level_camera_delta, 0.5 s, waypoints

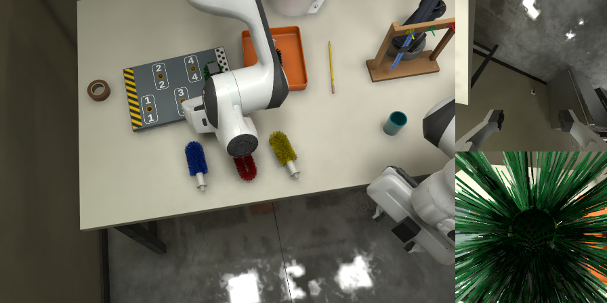R -82 949 550, -25 54 80, 95 0 30, 17. L 294 843 151, -34 91 -24, 67 5 -74, 70. Camera 1013, -5 93 37, 100 6 0

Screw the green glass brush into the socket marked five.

R500504500500500500494 L500500500
